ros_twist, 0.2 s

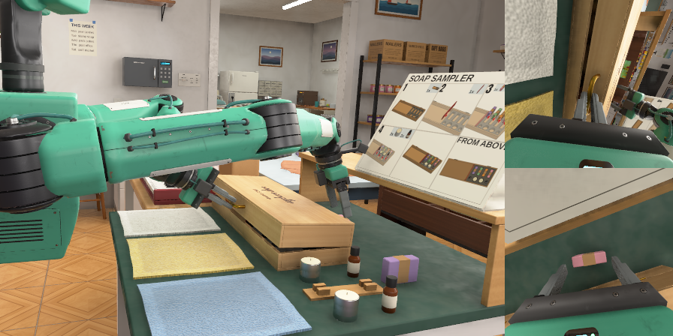R 793 20 82, 30 -5 -95, -19 -98 -1, 87. L 515 115 86, 86 -1 -51, 51 0 86, 9. Base. Camera 153 -957 379, 36 92 -17, 93 -36 5

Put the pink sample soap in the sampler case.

right_twist: {linear: {x: 0.030, y: -0.008, z: -0.080}, angular: {x: 0.00, y: 0.00, z: 0.00}}
right_gripper: {position: 0.087}
left_twist: {linear: {x: 0.000, y: 0.000, z: 0.000}, angular: {x: 0.00, y: 0.00, z: 0.00}}
left_gripper: {position: 0.006}
cmd_vel: {linear: {x: 0.000, y: 0.000}, angular: {z: 0.00}}
